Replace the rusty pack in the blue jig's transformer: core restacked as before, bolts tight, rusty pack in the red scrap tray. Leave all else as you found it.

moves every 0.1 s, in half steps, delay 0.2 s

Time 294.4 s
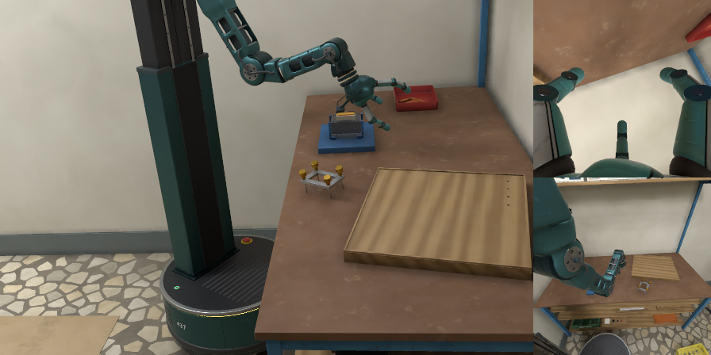C525 R568652681573564526527440575121t500431653i560534653m440534653e475619712

R426528437461454529500
R426524437463458530500
R423522436465460529500
R423518436466462530500
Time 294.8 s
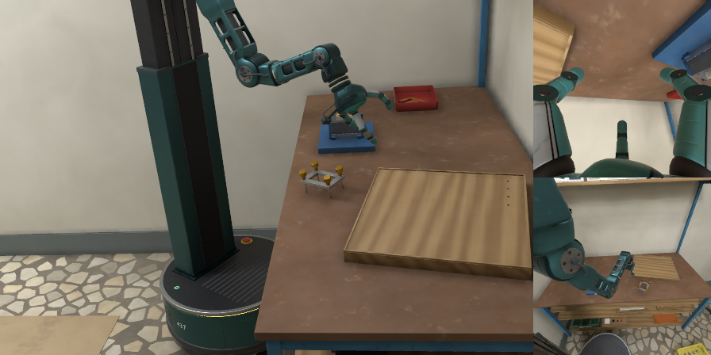C525 R551659667548584525504469595121t500431653i560534653m440534653e473619708

R423514436469464531500
R423510436471466532500
R424510438474468533500
R432514445477472530500
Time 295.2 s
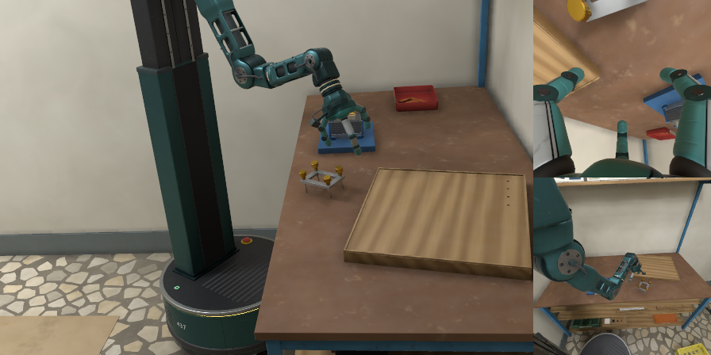C525 R534663653522597513481491598121t500431653i560534653m440534653e470620706

R446520455481478525500
R468528476489488514500
R489528492496496504500
R500518500
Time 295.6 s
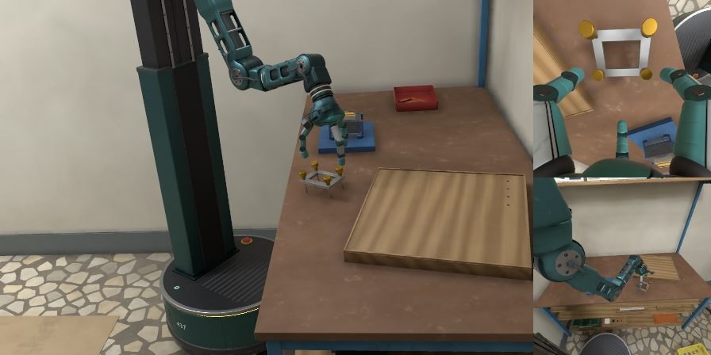C525 R520666642501600501464500593121t500431653i560534653m440534653e468620705

hold
R500500500500500500500
hold
hold
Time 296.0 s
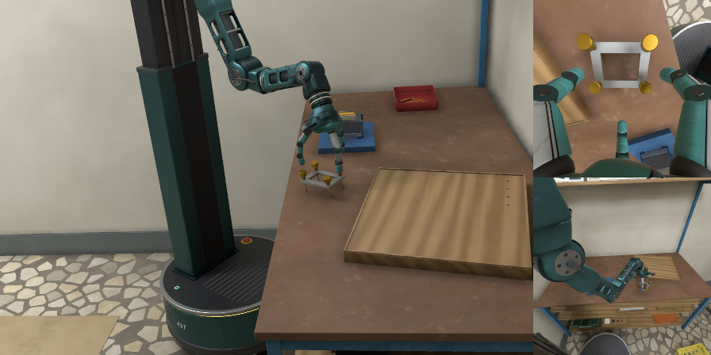C525 R519670641500600500463500593121t500431653i560534653m440534653e467620705

hold
R502512499
R503528496
R503538496
R501538497
R500532500
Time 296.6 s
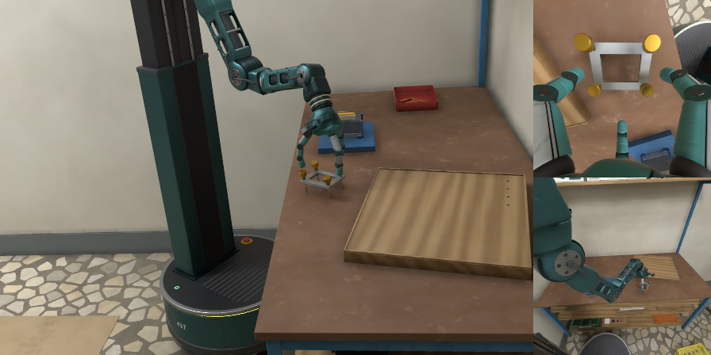C525 R520673641500600500463500593121t500431653i560534653m440534653e468620705

R500524500
R500512500
hold
hold
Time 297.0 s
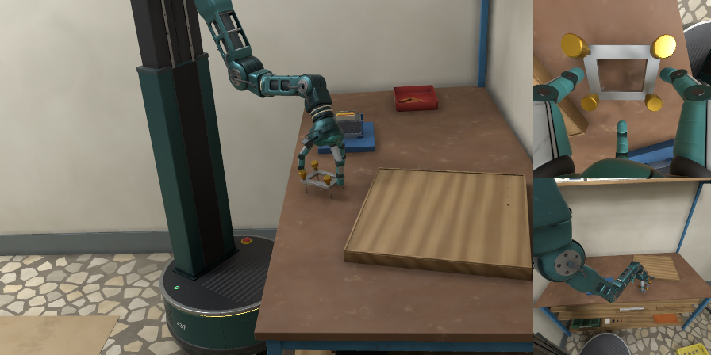C525 R520680641500600500463500593121t500431653i560534653m440534653e468620705

R501502502t500504500i498499500m501499500
Rt500510500i493496500m506497500
R500502500t500513500i490494500m509495500
Rt500509500i490494500m509495500
Rt500494500i501501500m509495500
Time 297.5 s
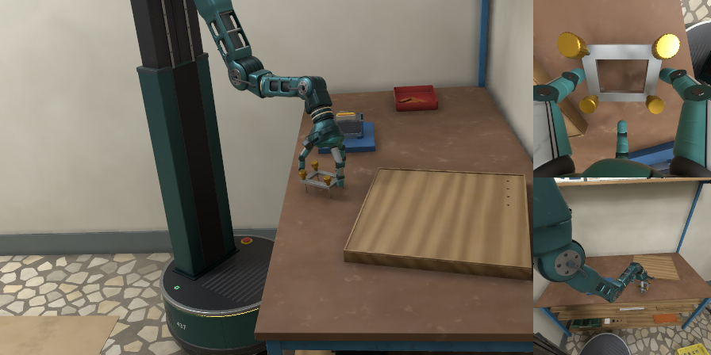C525 R520680641500600500463500593112t500437653i556532653m443533653e468620705

Rt500495500i499499500m499500500
Rt500511500i482489500m515491499
Rt500531497i461478493m533481492
Rt500542493i451472484m545474483
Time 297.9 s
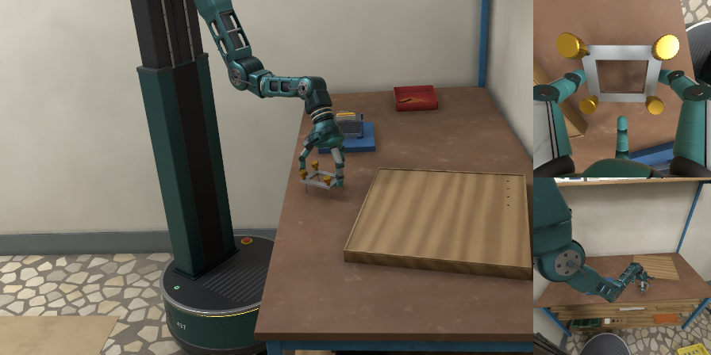C525 R520680641500600500463500593107t500434653i555532653m451529653e468620705

Rm533481486
Rt500545490i448470480m518490491
Rt500543492i451472483m503498501
Rt500538494i456474487m499501503
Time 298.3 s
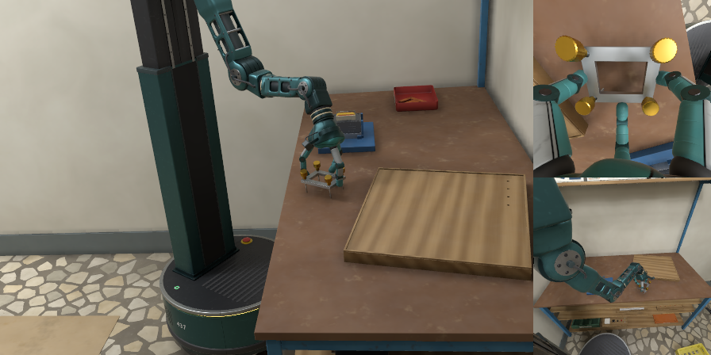C525 R520680641500600500463500593074t500438652i551530653m487507643e468620705

R500500500t500534496i461476490m495503504
R503496505t500531496i464478491m492504504
R507490510t500528497i467480493m491505505
R509474513t500527498i468480494m495503502
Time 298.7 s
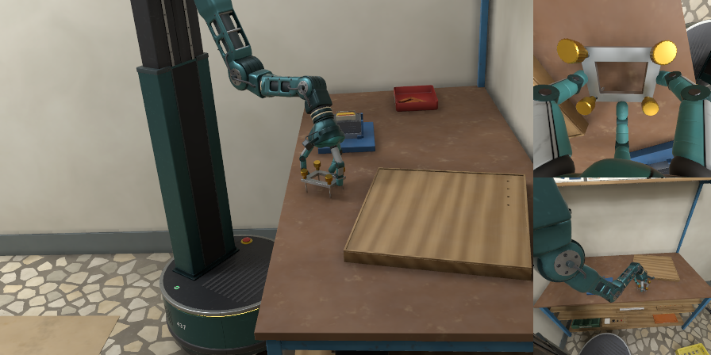C525 R520680641500600500463500593076t500438652i552530653m485508645e468620705

R510462520t500526498i468480494
R514458546498494501500t500528497i466479493m502499498
R521462577500486500500t500529497i464478492m504498498
R523466594500484500500t500530497i463478492m504498498
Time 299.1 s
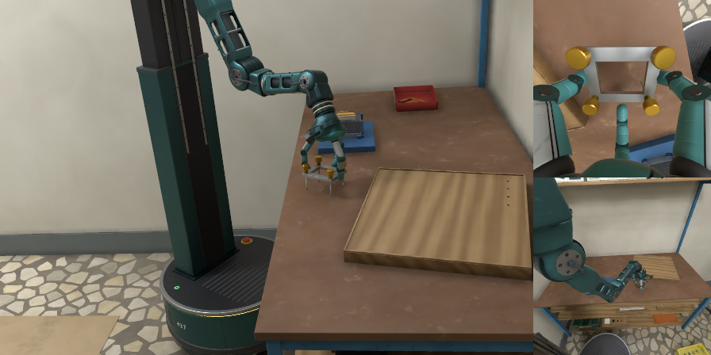C525 R522674645500600500463500593081t500439652i553530652m479512648e467621708

R523466600500484500500i463478492
R524466602501484502500i463478492
R526468601501482502500
R525468599502482499500t500529497i464479492m499501501
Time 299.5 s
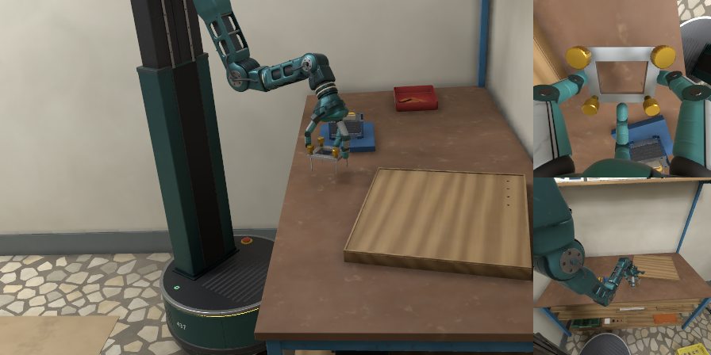C525 R527667665500600499452501588078t500439652i552530652m483510646e465625718

R523468600502484499500
R525466599501484502500
R526468601501484502500t500527497i465480493m498501500
R526468601502482499500
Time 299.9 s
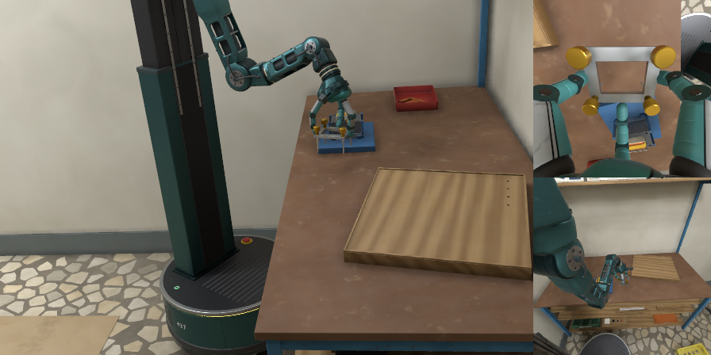C525 R532660686501600500442501581078t500439652i553530652m482510647e464626724

R525468599502482499500
R525466599500484500500t500529497i464479492m501499500
R525468599501484502500t500530497i463479492m502499500
R524478602503484501500i462478491m503498499
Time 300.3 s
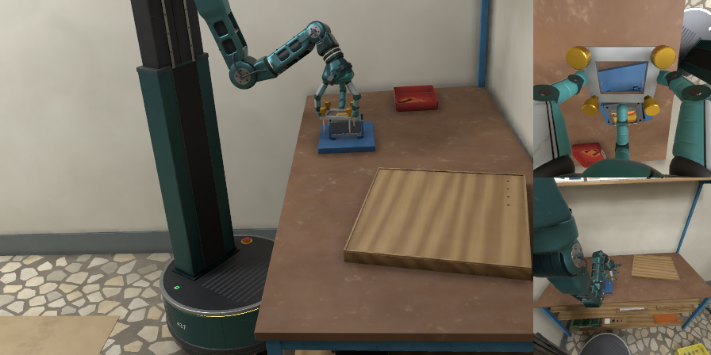C525 R538654708500600500432501573079t500439652i552530652m481511647e467625730

R523492600502484499500
R522510585500486500500i463479492m501500500
R515524562500488500500t500529497i464480493m498501501
R507528532t500528497i465481493m497502501
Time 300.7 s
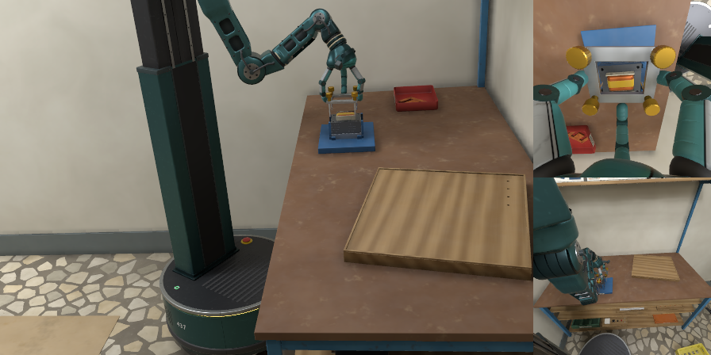C525 R543651729501600500424500565077t500439652i552530652m483510646e471624736

R501526511
R500516500t500527498i466481494m498501501
Rt500528497i464480493m501499500
Rt500530497i462480492m503499499
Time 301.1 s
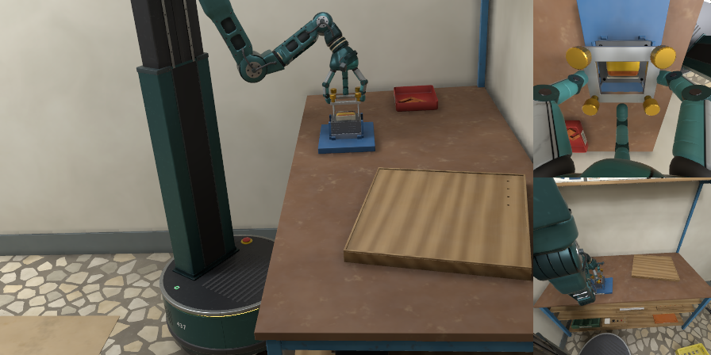C525 R545657736500600500421500562079t500439652i553530652m481511647e470624737

Ri462479492
Ri462480492
Rt500529497i463480492m499500500
Rt500528497i464481493
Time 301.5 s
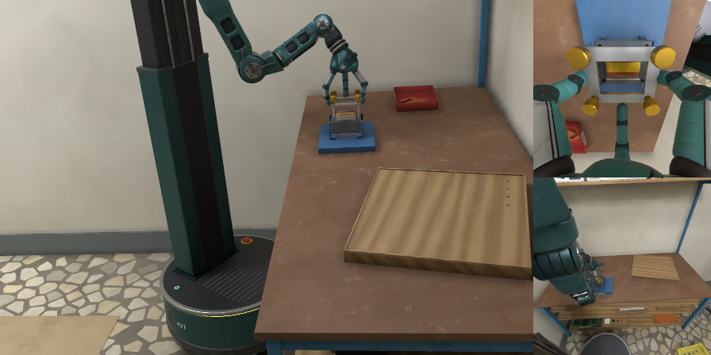C525 R545657735500600500421500562078t500439652i552530652m482510647e470624737

Ri465481493m498501501
Rt500527497i465482493m498501501
R496502497500500500500t500528497i464481492m499500500
R494506496i463481493
R496510497t500529497i463481492m501499499
R499510498i462481492
R499512498500500500500t500530497i462480492m502499500
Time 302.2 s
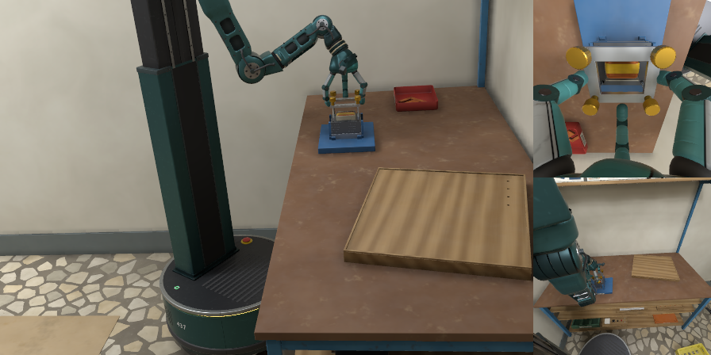C525 R544658735500600501421500562079t500439652i553530652m481511647e469624736

R500510500i462480492
Ri462481492
R498500501t500529497i462481492
Rt500528497i464482492m498501500
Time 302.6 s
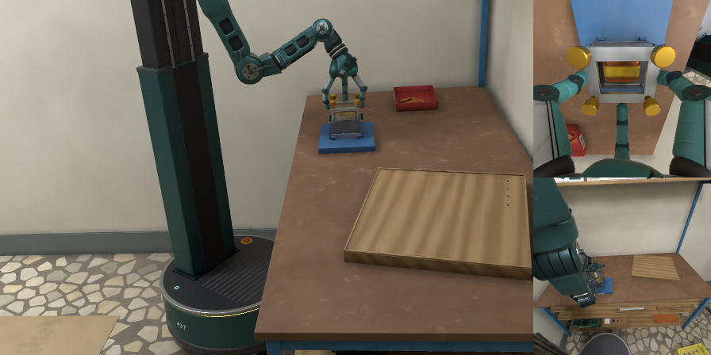C525 R544661735500600501421500562078t500439652i553530652m483510647e468625736

Rt501527497i465483493m497502501
Rt501526498i466484494m496502501
Ri465483494m498501501
R500500500500500500500t501529497i462481492m502499499
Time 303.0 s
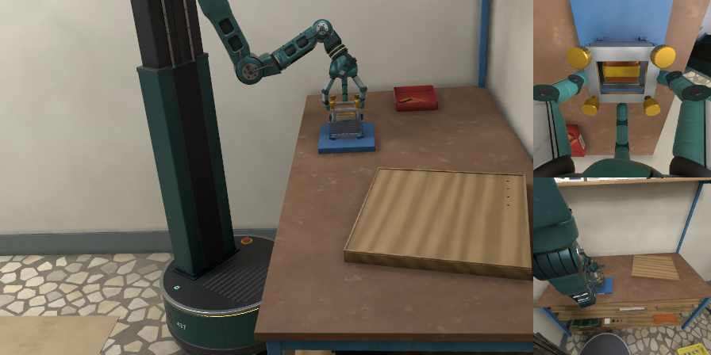C525 R544661735500600501421500562079t500439652i553530652m481511647e468625736

R501502497502500499500t501530497i461481492m504498499
R501506497i461481491m504498498
R501510497504500500500i461481491m502499499
R499510498504500500500t501529497i462482492m499500500
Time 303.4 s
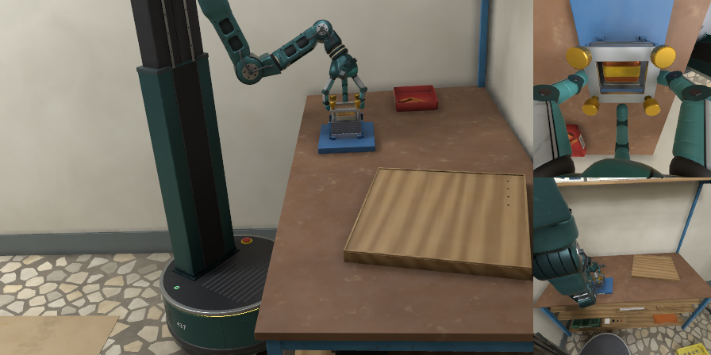C525 R544661735501600502421500562078t500439652i553530652m482510647e468625736

R499510498t501528497i463483492m498501501
R502510499502500499500t501527497i464483493m497502501
R502508499i464484493
R499506498502500499500i463483493m499501501
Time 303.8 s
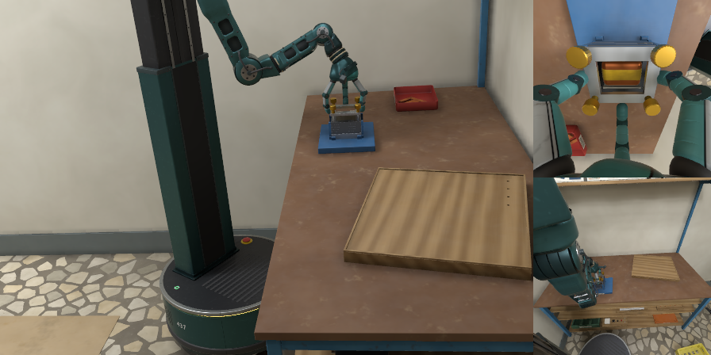C525 R544664734501600504421498562078t500439652i553530652m482510647e467625735

R499504498t501529497i461482492m502499500
Rt501530497i460482492m503498499
R501500502t501530497i460482492
R500500504t501529497i461483492m500500499
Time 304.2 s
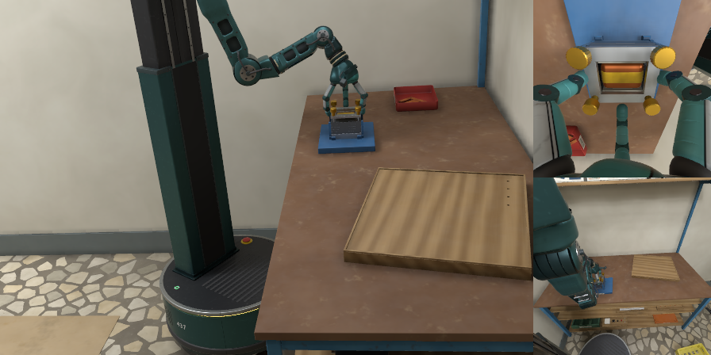C525 R545666734501600506421497562079t500439652i553530652m481511647e467625735

Rt501528498i462484493m498501501
R501500502498500501500t501527497i463484493m497502501
R501502502494500501500t501527497i463484493m498501501
R499504503491500500500t501528497i462484492
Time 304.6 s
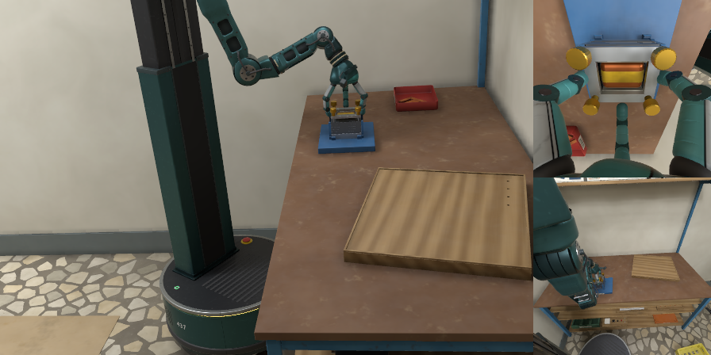C525 R545666735501600506421497562078t500439652i553530652m482510647e467625735

R499506503494500501500t501529497i460483492m502499499
R500508500496500500500t501530497i460483492
R500508500t501530497i460483491
R500506500t501530497i460483492
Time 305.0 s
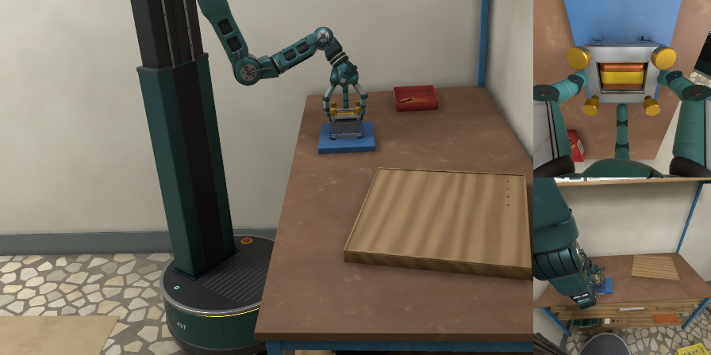C525 R545667735500600501422500562079t500439652i553530652m482511647e467625736

R499504498t501529497i460483492
R499504498t501529497i461484492
Rt501529497i461484492m499500501
R500502500t501528497i462485492m499501501
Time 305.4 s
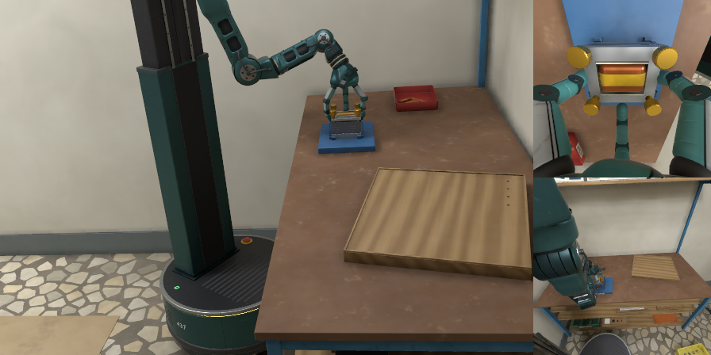C525 R545669735501600500421500562078t500439652i553530652m483510646e466625736

Rt501528497i462485492
Rt501528497i462485492
Rt501516499i473490497m500500503
Rt500487500i510506500m481511506
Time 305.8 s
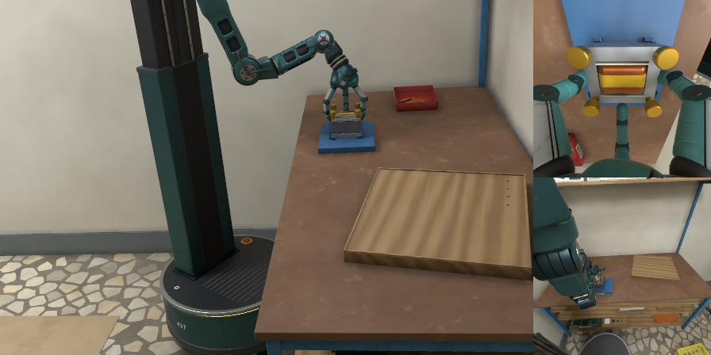C525 R545669735501600500421500562079t500439652i553531652m482511647e466625736

Rt500485498i512507499m480511505
Rt500483497i514508498m480512504
R500502500t500488498i511506498m479512501
Rt500496501i506503500m479512500
Rt500498502i501501501m480511498
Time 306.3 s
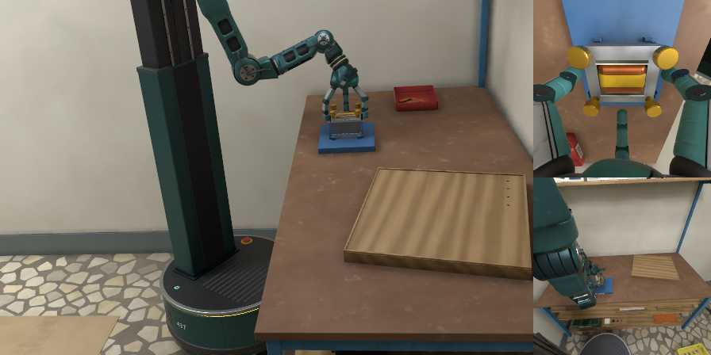C525 R545669735501600500421501562114t500423650i565537651m461522654e466625736

Rt500501502i498499502m485509499
Rt500502501m489506499
Rt500504501m493504500
hold
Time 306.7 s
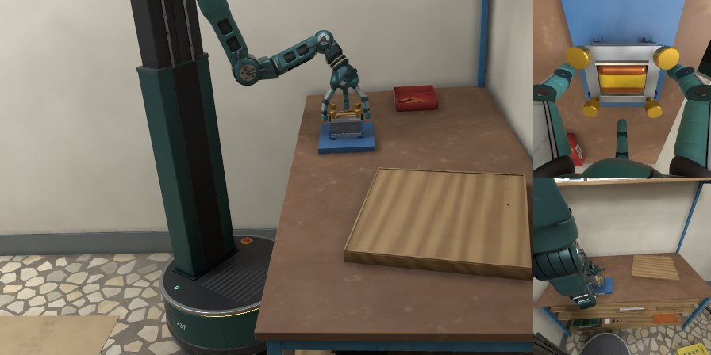C525 R545670735501600500421501562136t500420652i567539652m439535653e466625736

hold
hold
R500482500t500499500i501501500m499501500
R500462500t500493500i506503500m494503500
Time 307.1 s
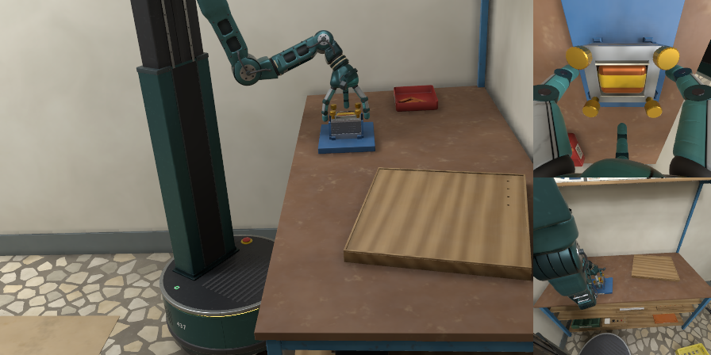C525 R545670735501600500421501562137t500423653i566538653m433538653e466625736

R500448500501502502500t500493500i506504500m494504500
R500446500502506504500
R500452504508518512500
R499464507513528518500
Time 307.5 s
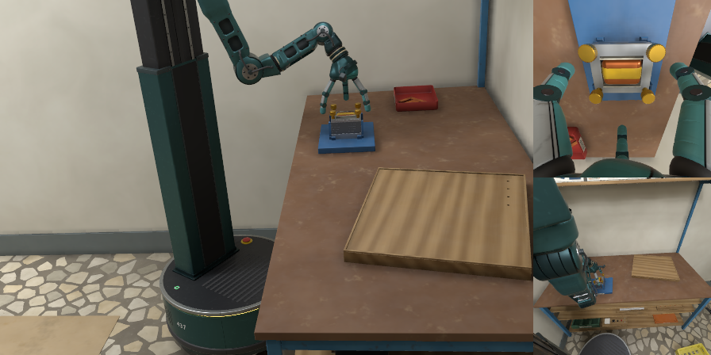C525 R544660735500600501423499563148t500416653i573542653m427542653e469624736

R499490507512522514500
R500514504505510506500
R498526501
R496524497
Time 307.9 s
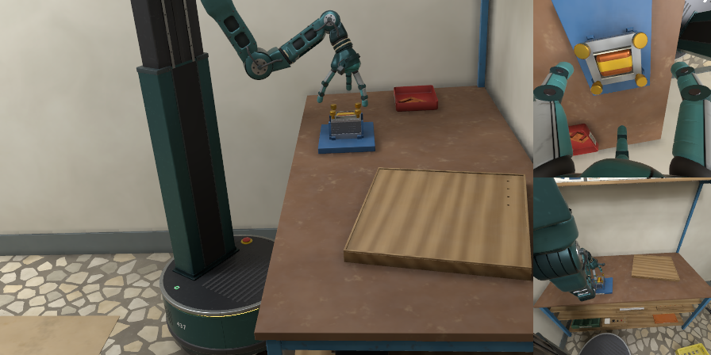C525 R544657736492599509433488574148t500416653i573542653m427542653e476622737

R496514487
R495504476
R487500475
R481500480
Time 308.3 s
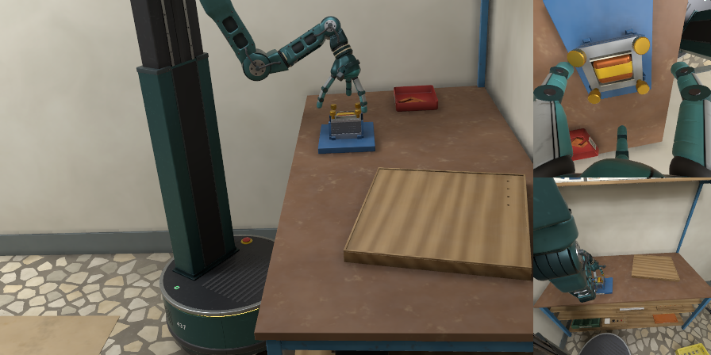C525 R543660734492599509433488574148t500416653i573542653m427542653e474623736

R479500488
R477500494
R475500499
R475500504t500505502
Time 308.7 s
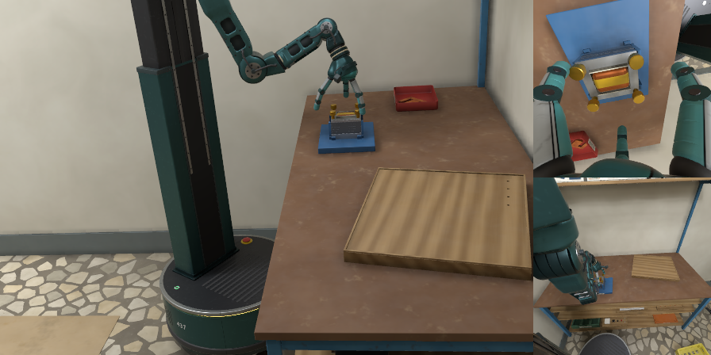C525 R540660731492599509433488573148t500412651i573542653m427542653e470624734

R479500511t500507503
R484500517t500509503
R488500521t500511504
R495500525t500512504
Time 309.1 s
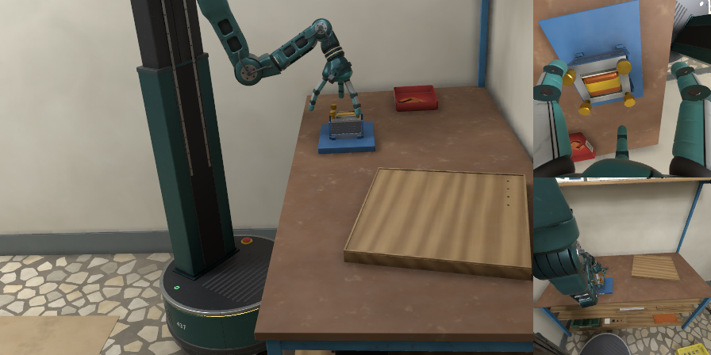C525 R536660731492599509434488574148t500410650i573542653m427542653e467625735

R503500528t500510503
R510500524
R515500517t500499500
R516500510t500495499
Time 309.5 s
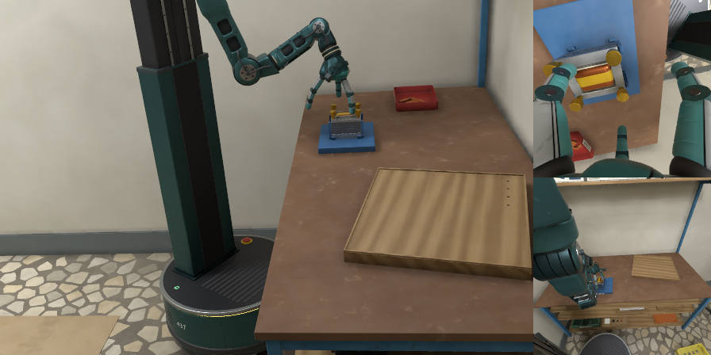C525 R535660736492599509434488574148t500422654i573542653m427542653e467625736

R517500503t500494499
R516500496t500496499
R516498492t500495498
R516500487t500493497
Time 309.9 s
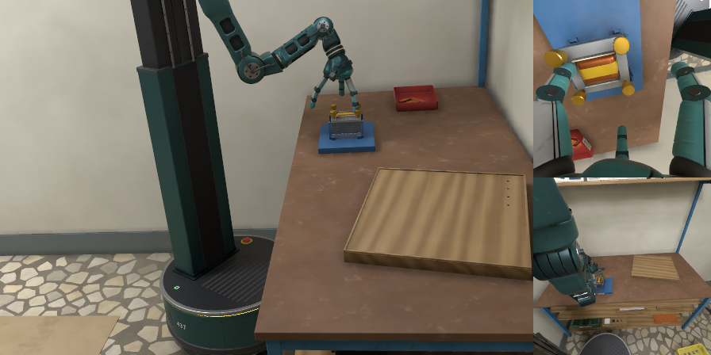C525 R539660737492599509433488574148t500421655i573542653m427542653e470624736

R513500482t500492497
R506500477t500491497
R500500473t500490496
R493500472t500490496
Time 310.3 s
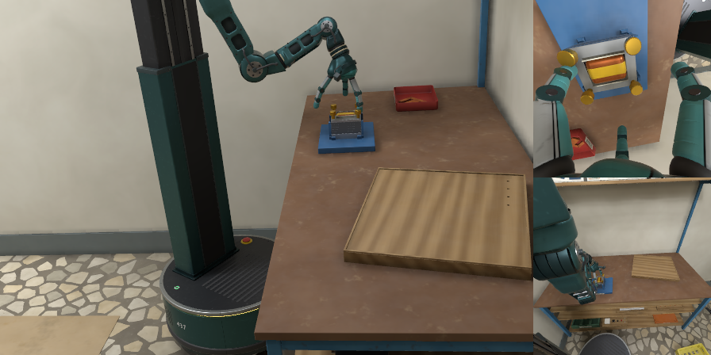C525 R541660735492599509432488573148t500420654i573542653m427542653e472623736

R484500477t500493497
R479500486
R480500496t500501501
R481500503t500503501
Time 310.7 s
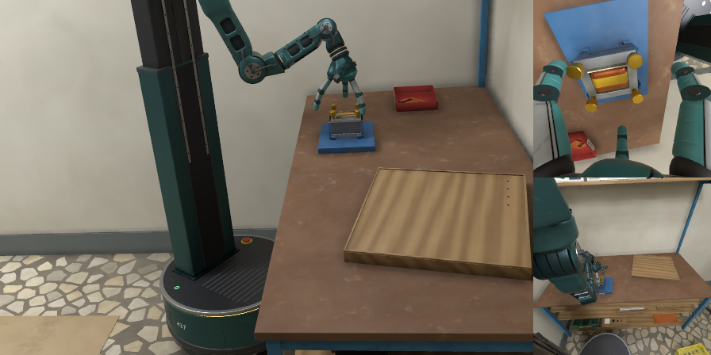C525 R539660731492599509433488573148t500409650i573542653m427542653e470624734

R484500508t500506502
R485500514t500508503
R488500520t500511505
R492500524t500513506
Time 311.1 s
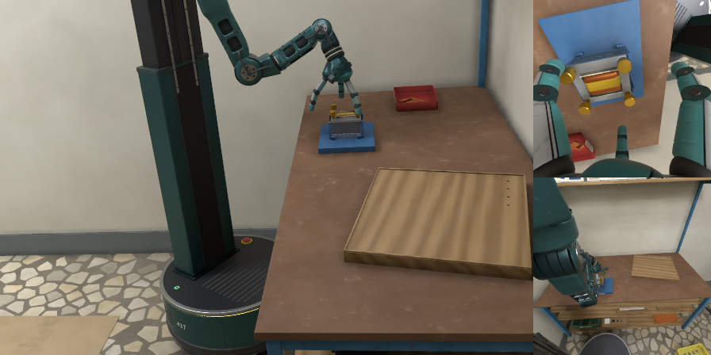C525 R536661731492599509434488574148t500406648i573542653m427542653e467625735

R500500527t500514506
R509500527t500513505
R518500522t500508502
R520502512t500500499
